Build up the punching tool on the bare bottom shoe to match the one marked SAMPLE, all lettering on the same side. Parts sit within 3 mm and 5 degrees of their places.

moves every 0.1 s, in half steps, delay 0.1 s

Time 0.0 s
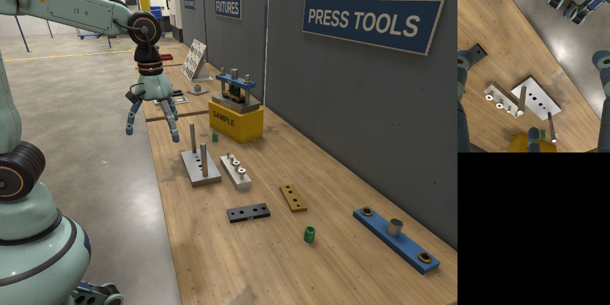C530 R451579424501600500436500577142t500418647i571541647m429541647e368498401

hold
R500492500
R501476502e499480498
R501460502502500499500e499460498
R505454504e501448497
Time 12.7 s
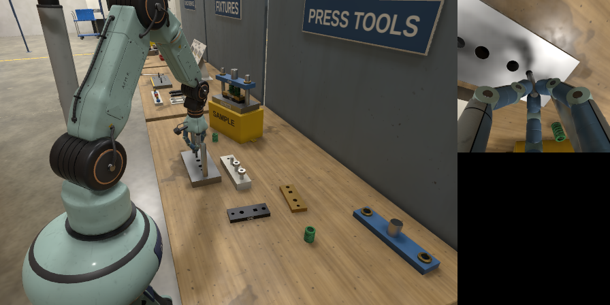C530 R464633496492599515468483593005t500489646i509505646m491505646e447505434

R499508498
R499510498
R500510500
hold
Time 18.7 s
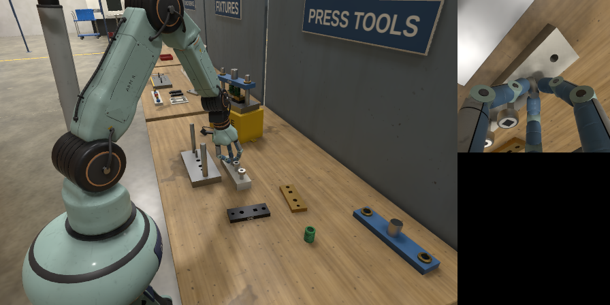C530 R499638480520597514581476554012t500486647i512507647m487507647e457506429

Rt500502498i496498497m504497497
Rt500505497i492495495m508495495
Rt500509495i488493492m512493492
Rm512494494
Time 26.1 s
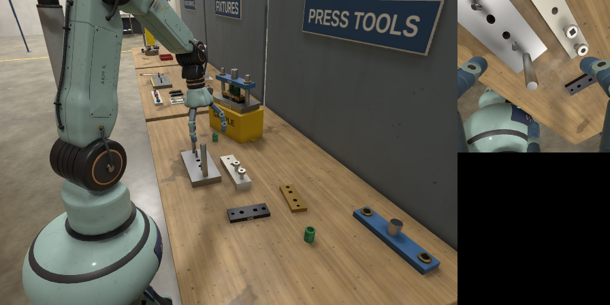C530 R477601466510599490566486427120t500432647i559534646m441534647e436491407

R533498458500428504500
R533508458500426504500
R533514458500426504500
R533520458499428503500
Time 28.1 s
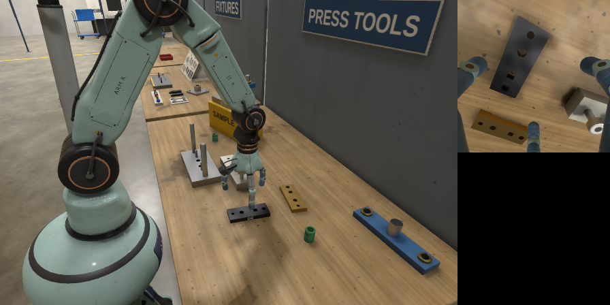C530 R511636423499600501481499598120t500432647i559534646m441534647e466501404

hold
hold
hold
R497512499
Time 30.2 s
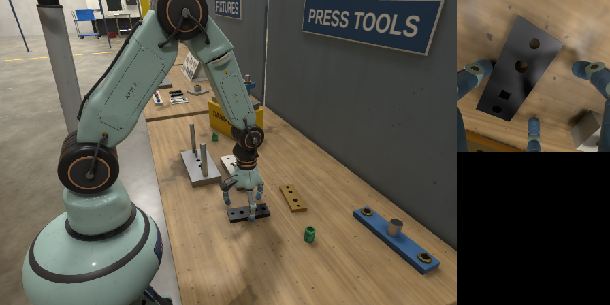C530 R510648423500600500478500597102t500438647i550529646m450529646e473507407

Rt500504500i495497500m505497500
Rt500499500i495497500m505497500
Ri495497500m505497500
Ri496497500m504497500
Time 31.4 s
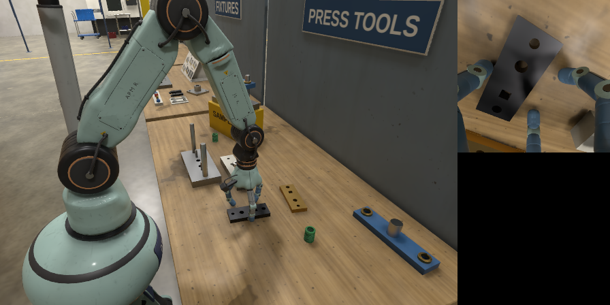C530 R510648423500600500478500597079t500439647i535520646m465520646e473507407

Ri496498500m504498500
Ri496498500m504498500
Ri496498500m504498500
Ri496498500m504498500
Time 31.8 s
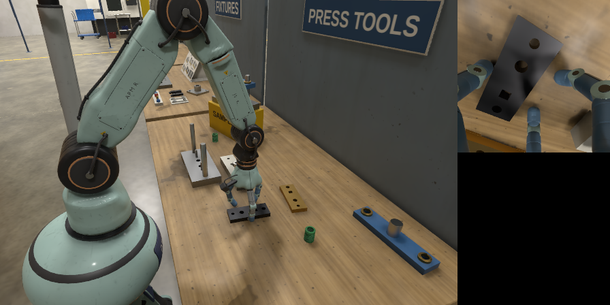C530 R510648423500600500478500597073t500439647i531518646m469518646e473507407

Ri496498500m504498500
Ri496498500m504498500
Ri496498500m504497500
Ri496498500m504497500
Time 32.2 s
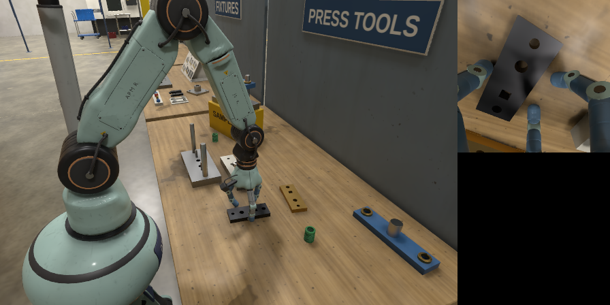C530 R510648423500600500478500597066t500439647i526516646m473516646e473507407

Ri496498500m504497500
Ri496497500m504498500
Ri496497500m504498500
Ri496497500m504498500
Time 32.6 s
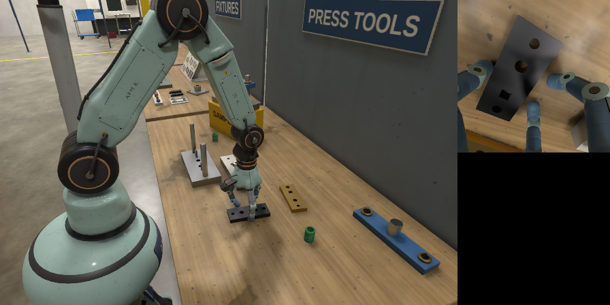C530 R510648423500600500478500597059t500439647i522513646m478513646e473507407

Ri496498500m504498500
Ri496498500m504498500
Ri496498500m504498500
Ri496498500m504498500
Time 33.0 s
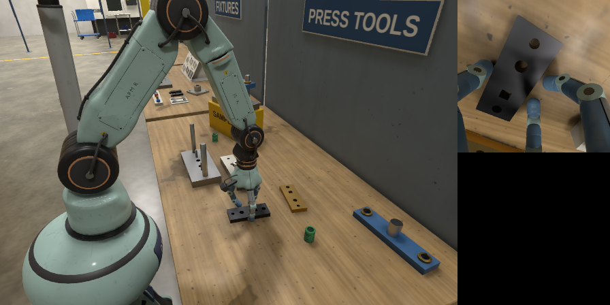C530 R510648423500600500478500597052t500439647i518510646m482510647e473507407

Ri496498500m504497500
Ri496498500m504497500
Ri496497500m504497500
Ri496497500m505498500
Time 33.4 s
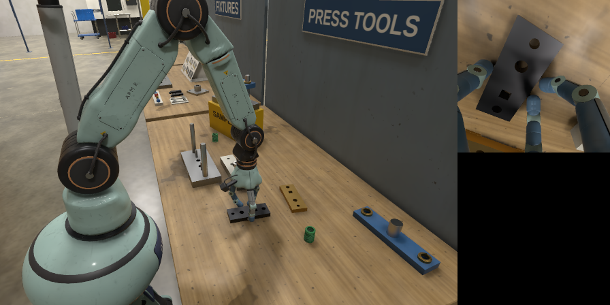C530 R510648423500600500478500597045t500439647i513508647m487507647e473507407

Ri496497500m505498500
Ri495498500m505498500
Ri495498500m505497500
Ri495497500m505497500
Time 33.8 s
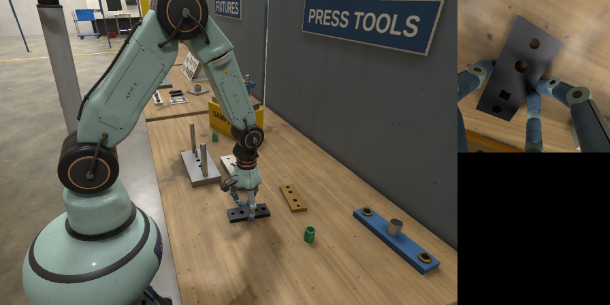C530 R510648423500600500478500597038t500439647i509505647m492505647e473507407

Rt500503500i497498500m502498500
Rt500517499i486492491m514492491
Rt500508500i496498499m502499499
Rt500512500i487493492m513493492
Rt500524498i476486481m525486481
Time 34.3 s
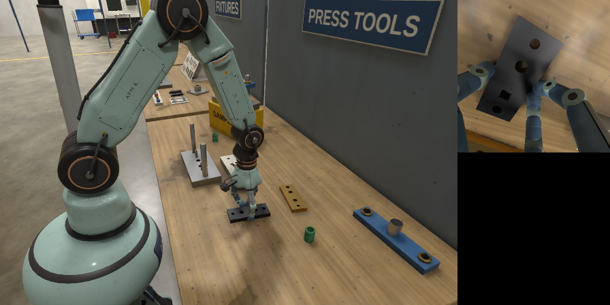C530 R510648423500600500478500597033t500442646i506504647m494504647e474507407

Rt500536494i466480467m535480467
hold
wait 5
R500480500
R498460501500502500500
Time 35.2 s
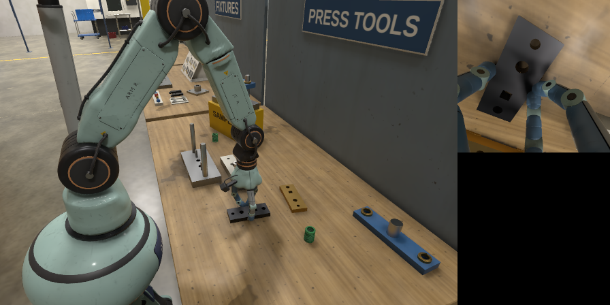C530 R510648423500600500478500597030t500443646i505503647m495503647e474507407

R496432505500504500500
R493406511500508500500
R486396523500514500500
R479398534498524501500
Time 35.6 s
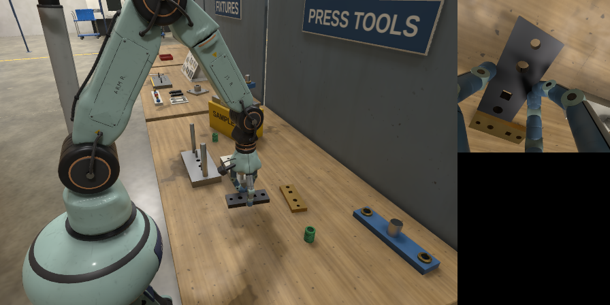C530 R509632425500600501482499598029t500443647i505503647m495503647e464500404

R473404547498532501500
R469412559498538501500
R462424568498544501500
R456430574500550500500
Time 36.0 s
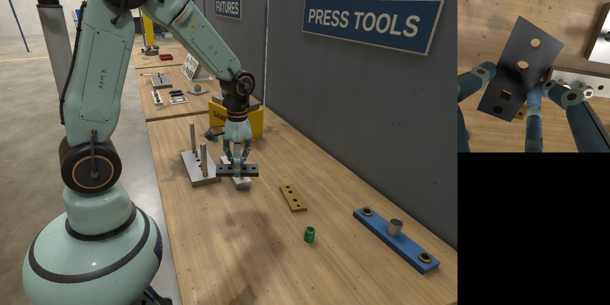C530 R503613436500600500507500600029t500444647i505503647m495503647e449493401

R454438578500552500500
R454444582498554501500
R452450586499556503500
R450454587501558502500
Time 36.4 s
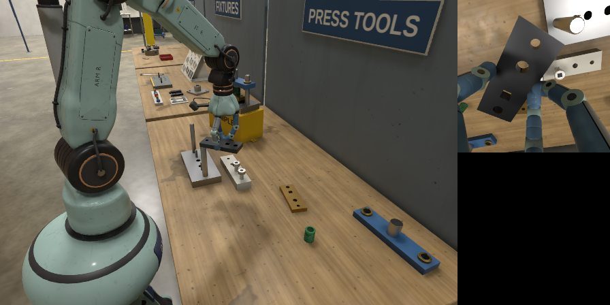C530 R493600453500600500546500589029t500444647i505503647m495503647e441490401

R449460588500560500500
R448464591500560500500
R447474594501560502500
R450490590501560502500
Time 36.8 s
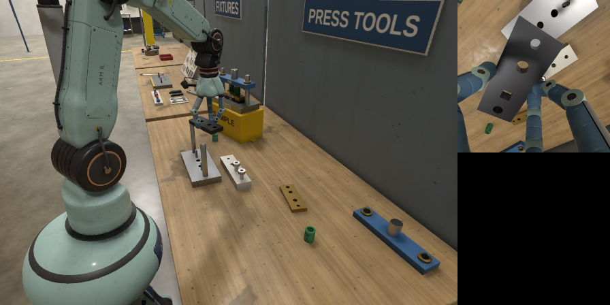C530 R482593472500600500579500561029t500444647i505503647m495503647e438491406

R460528572499548503500
R471566548501532502500
R485592526501516502500
R495602508501506502500
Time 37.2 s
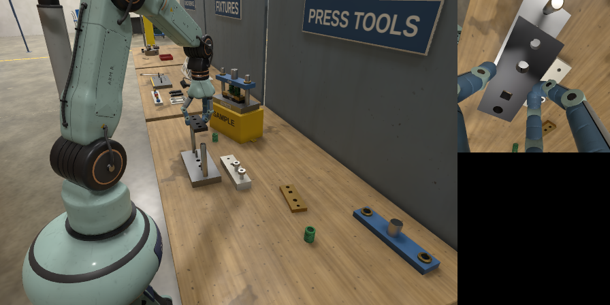C530 R474602485500600500594500534029t500444647i505503647m495503647e440494416

R500602500
R500590500
R500570500
R500544500
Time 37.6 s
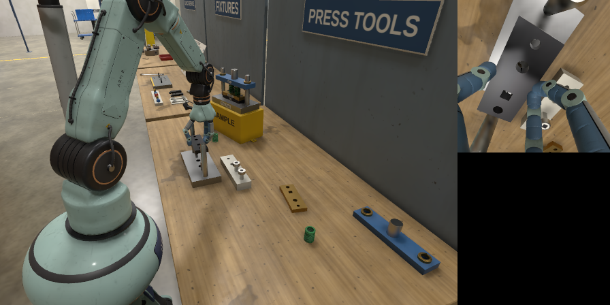C530 R474623486499600500595501532029t500444647i505503647m495503647e445500427

R499518498
R499502498
hold
hold
R500508500501500502500
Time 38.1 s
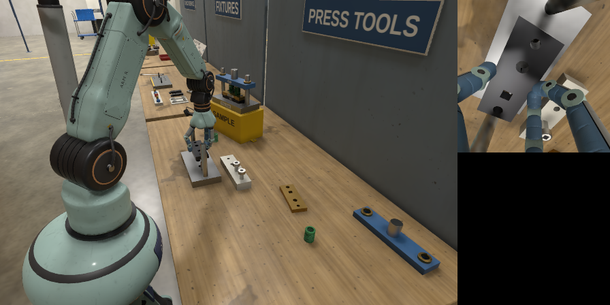C530 R474627486499600501595500532029t500444647i505503647m495503647e447503430

R500518500
R500520500501500502500
R500516500
R500514500
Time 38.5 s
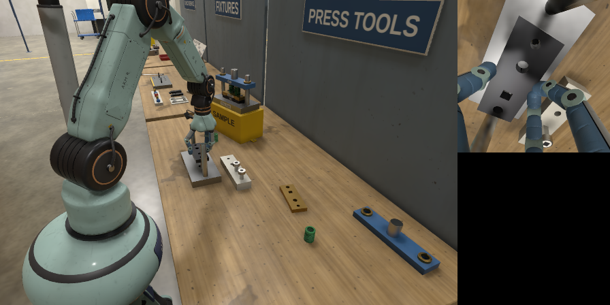C530 R474631486499600501595501532029t500444647i505503647m495503647e448504431

R502510499
R502504499
hold
hold
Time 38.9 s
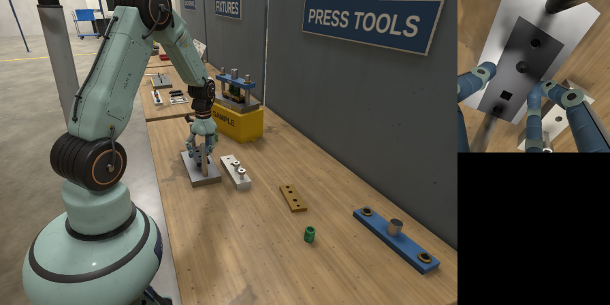C530 R474634486499600501595500532029t500444647i505503647m495503647e449506433

R499506498
R499516498
R500522500
R500522500
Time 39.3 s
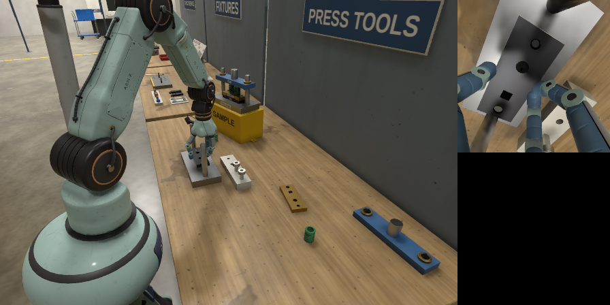C530 R474636486499600502595500532029t500444647i505503647m495503647e450507434

R500518500
R499510498
hold
R500498500
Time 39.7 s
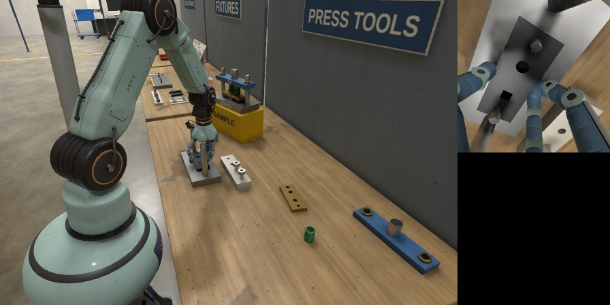C530 R474641486499600501595500532029t500444647i505503647m495503647e451509437

hold
hold
hold
R500498500t500526497i473484478m527484478
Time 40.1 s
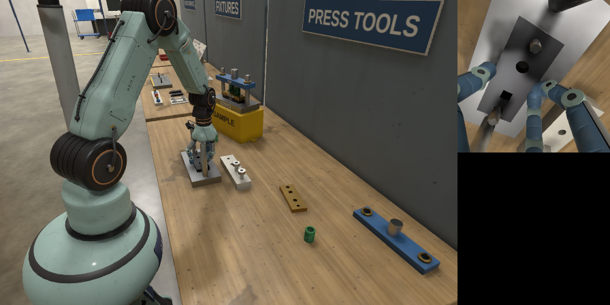C530 R474641486499600502595500532029t500444647i505503647m495503647e451509437

Rt500509500i490494494m510494494
R500496500t500499500i501500500m499501500
R500492500
R499478498t500498500i502501499m498501499
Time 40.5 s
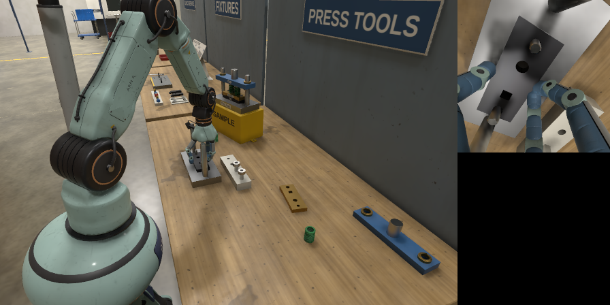C530 R474641486499600502595500532032t500442647i506504647m494504648e451509437

R499462498t500496500i503501499m497501499
R499440498t500486500i522513499m478513499
R503422498t500479500i542524500m458524500
R512406493t500484500i543525501m456525501
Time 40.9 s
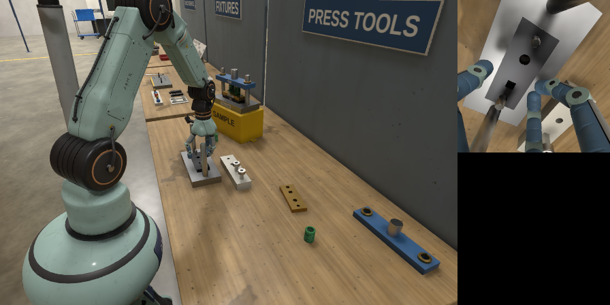C530 R474633486499600502595501532044t500436647i511507647m489507647e449505432

R522400486500502500500t500492500i535520499m465520499
R537404477t500495499
R554416466498504501500
R572440457t500500499
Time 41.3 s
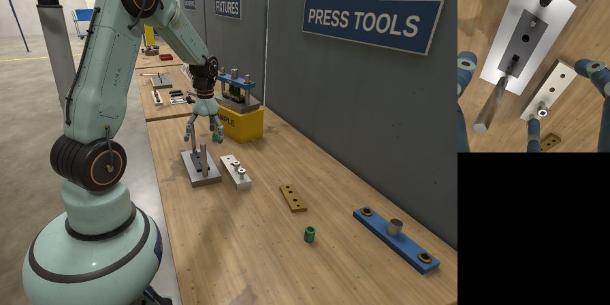C530 R479612483499600502595500532123t500420647i556532647m445532647e445497420

R584464450497504499500t500505501
R590486444497506499500t500508501
R593500445499506498500t500509500
R593516445499506498500t500510500
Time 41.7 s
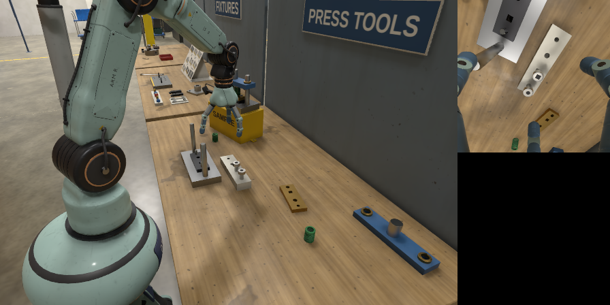C530 R496603472498600502596501528126t500422647i559534647m442534647e448496414

R593526445499506498500
R590532444499506498500
R588536445499504498500
R586542449499504498500
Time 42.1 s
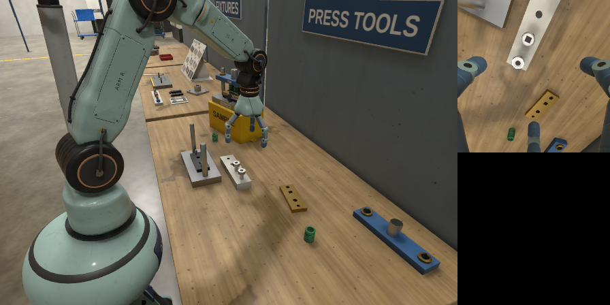C530 R516607460499600501597501524120t500432647i559534647m442534647e458500413

R586546449499506498500
R586548449499506498500
R586550449498504497500
R583552451498504497500
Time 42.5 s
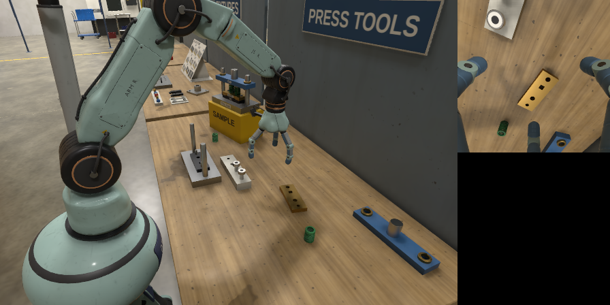C530 R535617448498600501598501520120t500432647i559534647m442534647e471507412

R581554452499506498500
R572560457
R558564464501502497500
R536558478501502497500
